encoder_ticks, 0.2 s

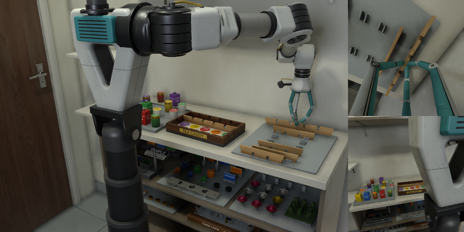R joints 91 35 -121 62 106 -63 25, 692 -370 46, 0 0 -100, 100 -4 0, 2, tips 0 -10 197, 4 5 197, -4 5 196. Torso joints 495. Base. Camera -679 -682 604, 77 53 -36, 55 -83 -4
3081,2445,666,2749,3255,1332,2332,2,0,-10,197,4,5,197,-4,5,196,495,0,0,2048

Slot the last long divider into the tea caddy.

3121,2463,657,2799,3254,1317,2357,50,0,23,182,-29,-21,174,31,-18,173,496,0,0,2048
